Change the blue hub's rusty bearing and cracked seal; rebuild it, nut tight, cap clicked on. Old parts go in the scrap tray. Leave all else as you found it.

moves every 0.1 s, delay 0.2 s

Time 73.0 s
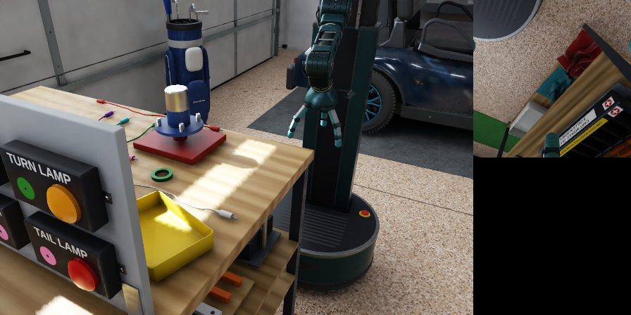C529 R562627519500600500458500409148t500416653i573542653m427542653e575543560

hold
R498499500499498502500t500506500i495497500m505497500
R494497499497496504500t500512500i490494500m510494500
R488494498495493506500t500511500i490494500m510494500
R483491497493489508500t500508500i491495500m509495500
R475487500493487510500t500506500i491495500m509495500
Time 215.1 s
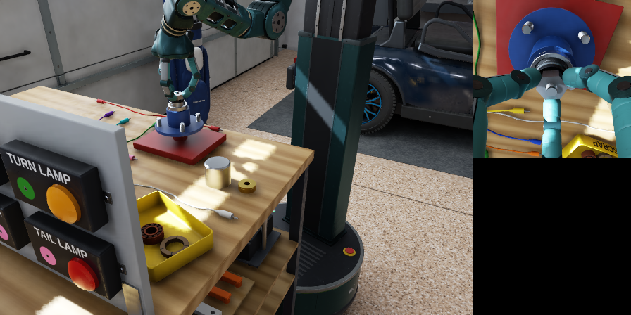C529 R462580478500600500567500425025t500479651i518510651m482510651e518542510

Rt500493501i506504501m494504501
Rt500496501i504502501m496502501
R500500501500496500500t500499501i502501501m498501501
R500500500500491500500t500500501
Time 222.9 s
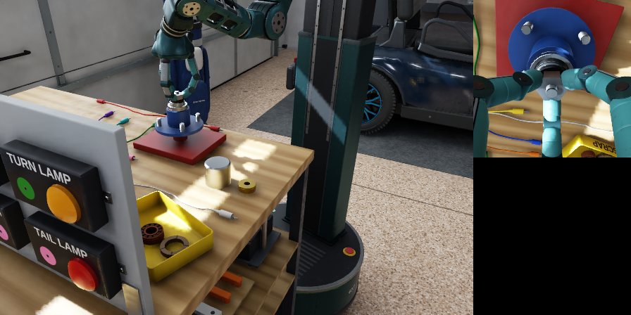C529 R462580478500600500566500425020t500481650i516509650m484509650e518542510

hold
R500497500t500517491i478488486m522488486
Rt500499500i499500500m501500500
Ri501500500m499500500
Rt500499500i501500500m499500500
Rt500499499i500500499m499500499
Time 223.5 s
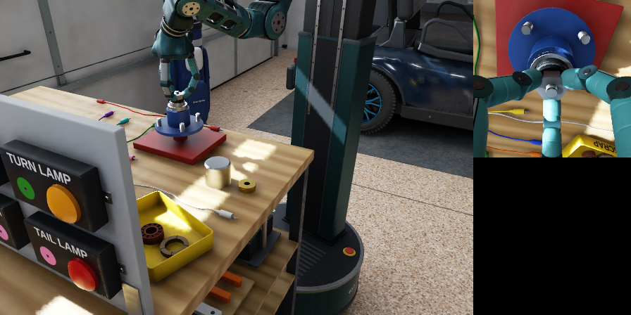C529 R462580478500600500566500425021t500481651i516509651m484509651e518542510

Rt500498499i501501499m499501499
Rt500494500i505503500m494503500
R501501501t500494501i507504501m494504501
R501501501500499500500t500496502i504503502
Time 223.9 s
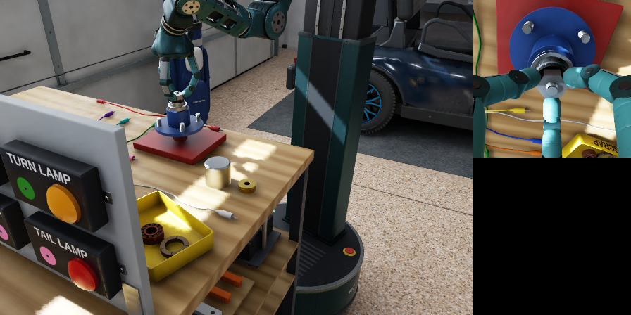C529 R462580478500600500566500425027t500478650i519511651m482511651e518542509

R500500500500496500500i502501501m498501501
R500500500500492500500
R500500500500487500500
R500500500500482500500m500500501
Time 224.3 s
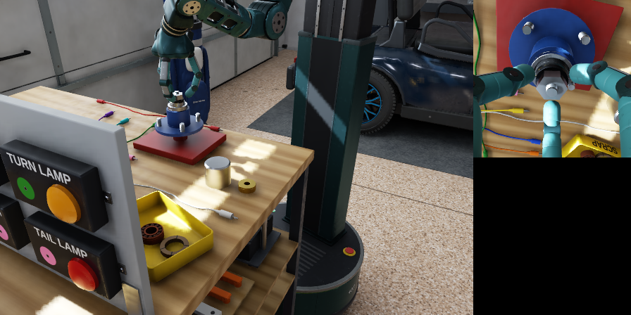C529 R462580478500600500568500427039t500472652i524514652m476514651e518542510

R500500500500476500500
R500501500500473500500
R501501501500471500500
R500500500500470500500
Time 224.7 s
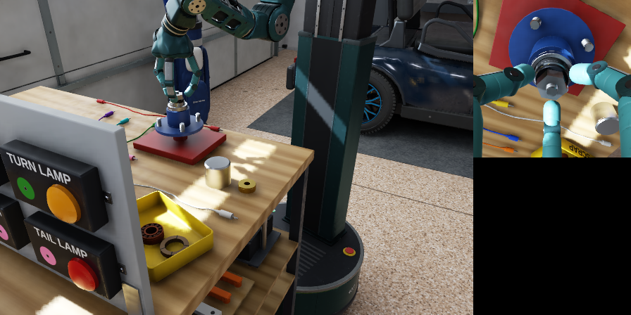C529 R462580478500600500582500442040t500472652i524514652m476514652e521544513

R500500500500471500500
R500500500500473500500
R500500500499477500500
R500500500499482500500
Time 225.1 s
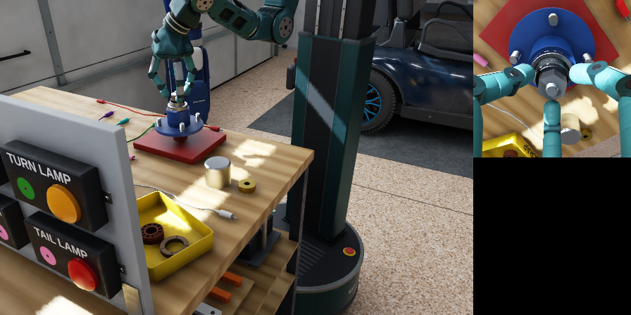C529 R462580478500600500599500487039t500472652i524514652m476514653e524547517

R500500501500487500500
R500500500500491500500t500502500i498499500m503498500
R500500500t500508500i493496500m508495500
R500499500t500504500i497499500m502499499
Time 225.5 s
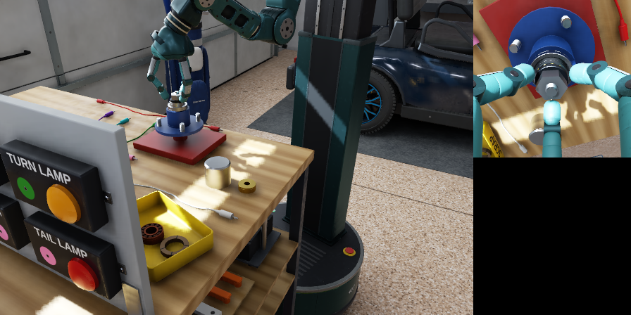C529 R462580478500600500599500513039t500472652i524514652m476514653e526548520

R500499500500500500500t500510497i487493495m513492494
Rt500502500i498499500m503499500
Rt500499500m498501501
Rt500513494i485491492m515491492
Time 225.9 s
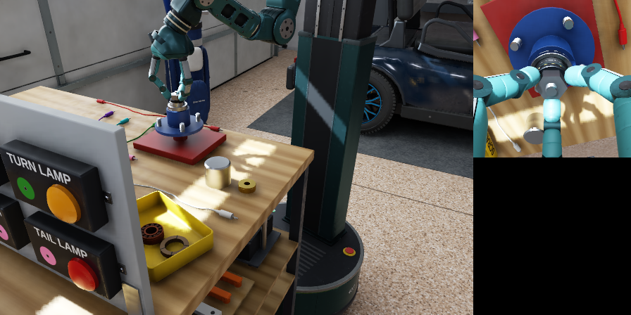C529 R462580478500600500598500519028t500478652i520511652m481511652e526548521

Rt500526485i469482477m531482477
Rt500534478i462478465m539478465
Ri463478466m538478466
R500500500t500532479i463479467
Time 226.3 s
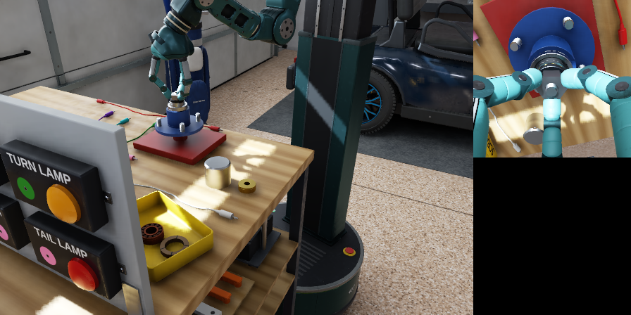C529 R462580478500600500598500519021t500481651i516509651m484509651e526548521

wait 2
R500500500500501500500
R500500500500502500500
R501500500500503500500
R500500500500503500500
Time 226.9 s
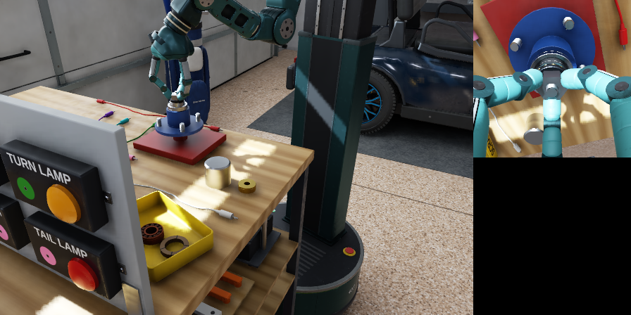C529 R462580478500600500598500518020t500482651i516509650m484509651e526548521

R500500500500505500500
R500500500500508500500
R500500500500511500500
R500500500500512500500
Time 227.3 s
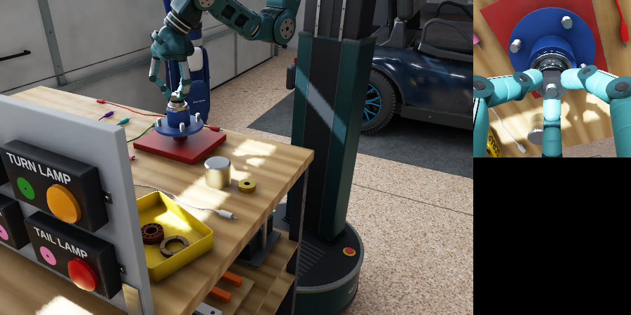C529 R462580478500600500599500513020t500481651i516509650m484509651e526548520

R500500500500510500500
R500500500500508500500
hold
hold
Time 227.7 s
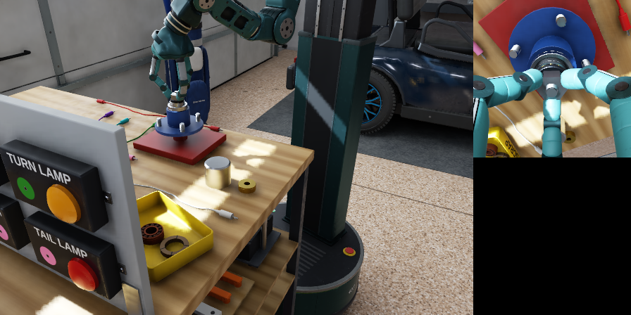C529 R462580478500600500600500497020t500482651i516509650m484509651e525548519

R500499500t500525485i470483478m530483477
Rt500509496i489493494m511493494
Rt500499500i500500501m500500501
R500500500t500499500i501500500m499500500
Rt500499500i501501500m499501500
R500501500t500499499i501501499m499501499
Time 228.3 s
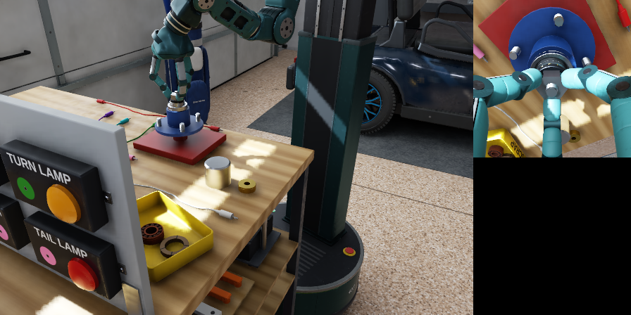C529 R462580478500600500600500494023t500480651i517510651m483510651e525547519

Rt500495500i505503500m495503500
Rt500492501i507504501m493504501
Rt500494501
Rt500498501i502501501m498501501
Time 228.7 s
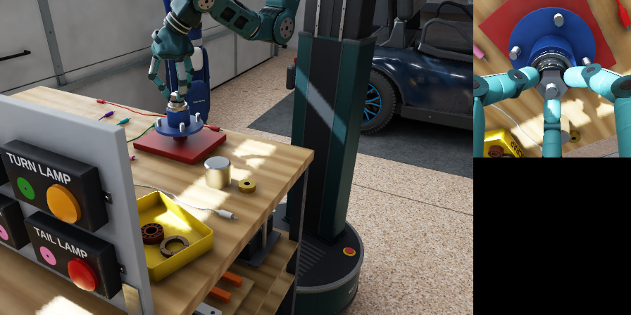C529 R462580478500600500600500494029t500477651i519511651m481511651e525547519

hold
R500501500t500501500i499499500m502499500
R500500500t500507500i494497500m506496500
Rt500511500i491495500m509495500
Rt500508497i489494495m511494495
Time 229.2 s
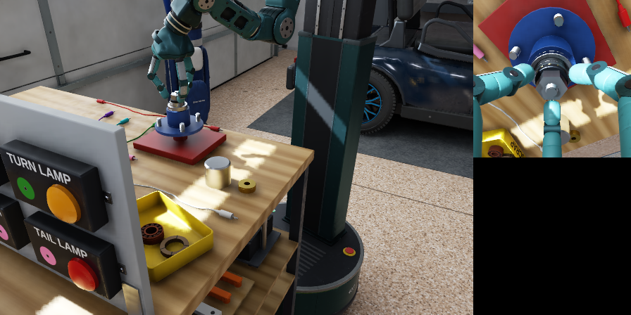C529 R462580478500600500600500494039t500472652i524514652m476514652e525547519

Rt500499500i499500500m501499500
Rt500507497i492495496m509495496
Rt500522490i476486486m525485485
R500499500t500533480i463478469m538478468
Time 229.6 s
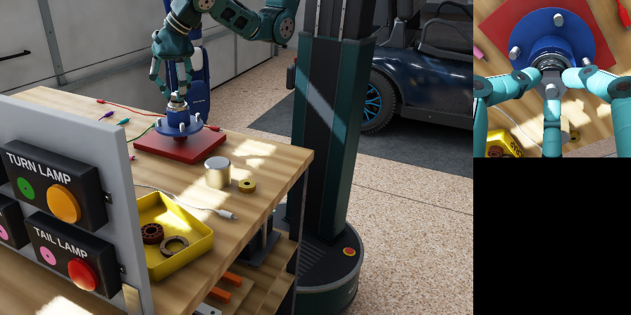C529 R462580478500600500600500494025t500479652i517510651m483510652e525547519

R500499500500501500500t500535477i460477464m540477463
R500499500500502500500
R500499500500504500500i461478465
R500499500501505500500
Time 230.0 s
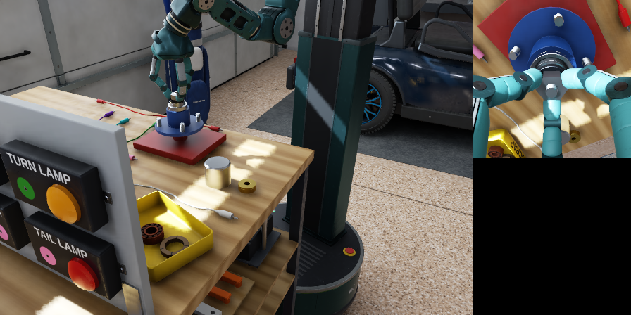C529 R462580478500600500600500494020t500481651i516509651m484509651e525547519

R500499500501509500500i462478466
R500499500500514500500
R500499500500520500500
R500499500501524500500
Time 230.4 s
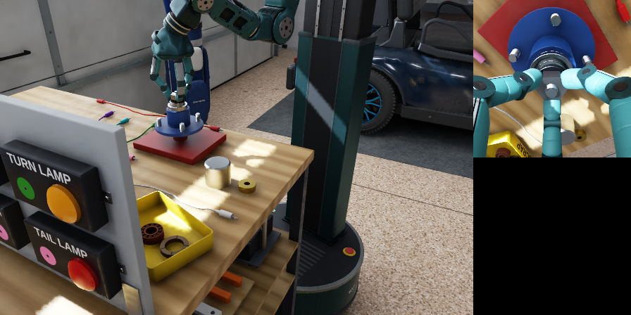C529 R462580478500600500599500485020t500481651i516509651m484509651e524547518

R500499500501528500500
R500499500501529500500
R500499500501526500500
R500499500501521500500
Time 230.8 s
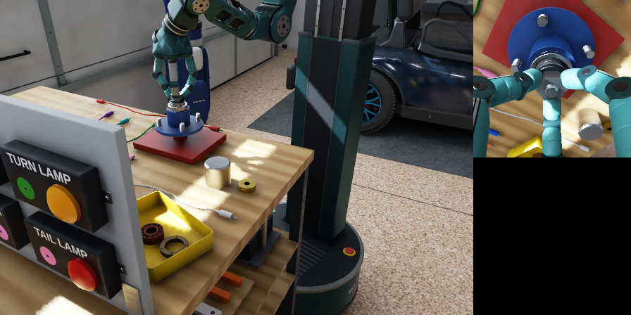C529 R462580478500600499589499454020t500481651i516509651m484509651e522545514

R501499500500516500500
R501499500500511500500
R500499500500506500500
hold
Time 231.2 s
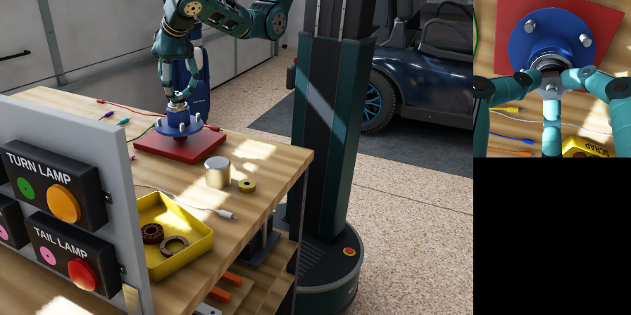C529 R462580478500600500572500430020t500481651i516509651m484509651e519543510

hold
hold
hold
R501498500
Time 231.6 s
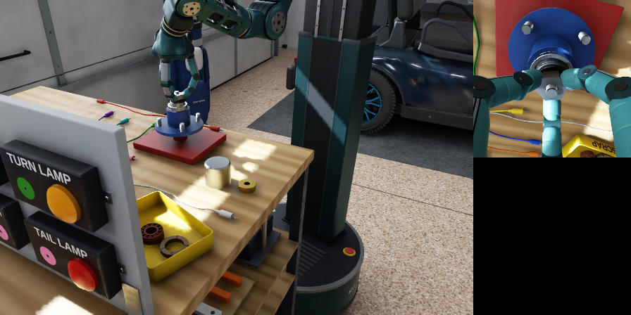C529 R462580478500600500567500426020t500481651i516509651m484509651e518542510

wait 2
Rt500518490i478487486m523486485
R501497500t500499500i499500500m501500500
Ri501500500m499500500
R500499500t500499500i501501500m499501500
Rt500499499i501501499m499500499
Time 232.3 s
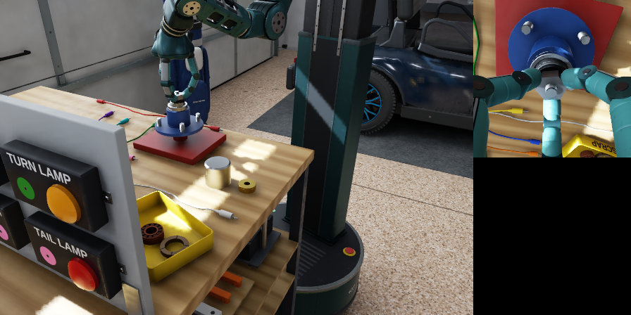C529 R462580478500600500567500426022t500480652i516509651m483510652e518542510

Rt500499499i501501499m499501499
Rt500493500i506504500m493504500
Rt500493501i506504501
Rt500495501
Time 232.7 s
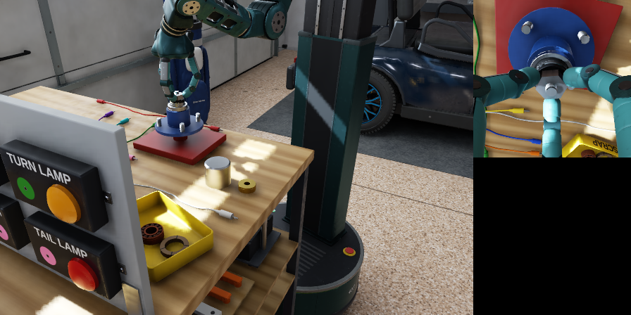C529 R462580478500600500566500425028t500477651i519511651m481511651e518542510

hold
hold
R500501501
hold
hold
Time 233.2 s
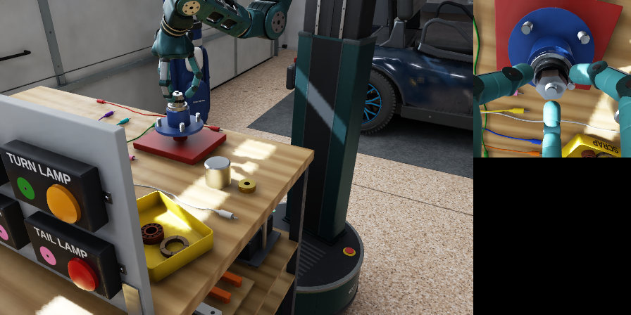C529 R462580478500600500566500425041t500471652i524514652m475514652e518542510

hold
R500500500500496500500t500502500i498499500m502499500
R500500500500491500500t500506498i492496497m508495497
R501500500500485500500t500502499i497499499m503498499
R501500500500480500500t500498501i503502501m498501501
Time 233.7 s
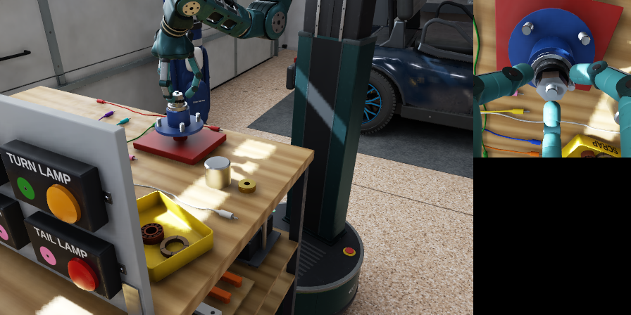C529 R462580478500600500568500427040t500472652i524514652m475514652e518543510

R500500500500474500500i505503502
R500500500500470500500
R500500500500469500500
R500500500500469501500
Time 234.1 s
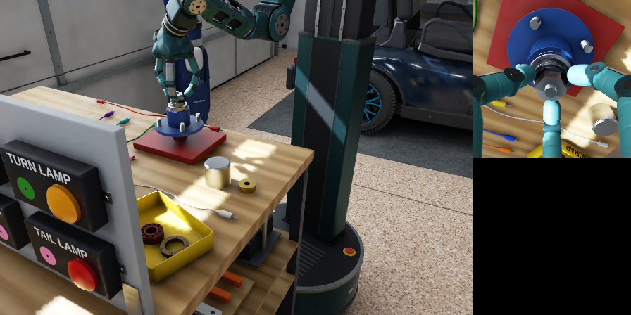C529 R462580478500600500583500444036t500473652i523513652m478513652e521545513

R500500500500469501500
R500500500499470500500
R500500500499474500500
R500501501500479500500
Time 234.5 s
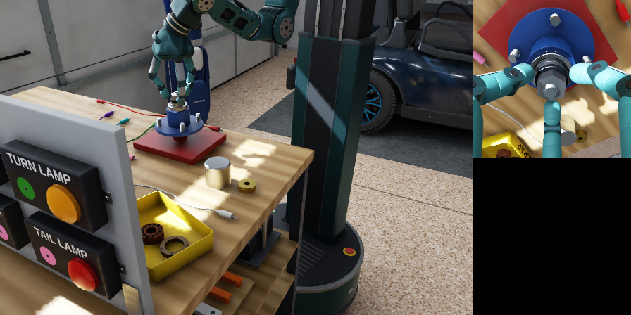C529 R462580478500600501600500492040t500472653i524514652m476514652e525547518

R500500501500485500500
R500500500500491500500t500503500i498499500m502499500
R500500500500495500500t500509500i493496500m507496500
R500499500t500506500i495497500m505497500
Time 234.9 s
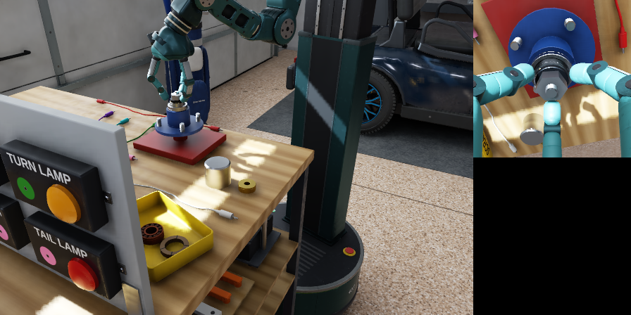C529 R462580478500600500597500524040t500472653i525514652m476514652e526548521

Rt500510496i488493495m513493495
Rt500522488i473485483m527484483
Rt500532479i463479470m537479469
Rt500534478i462478467m538478466
